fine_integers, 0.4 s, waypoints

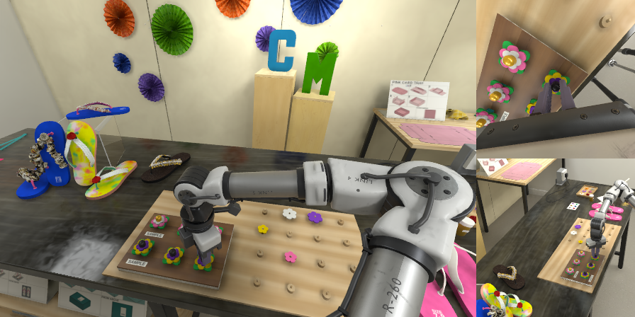R 534 222 63, 0 0 -100, -57 -82 0, 17. Base. Camera 254 30 555, 80 29 -53, 34 -94 0
53383,22246,6276,29950,-9428,-53,1701,0,0,0

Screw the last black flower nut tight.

53314,22236,6316,29959,-9413,-38,2808,-43,-39,-1
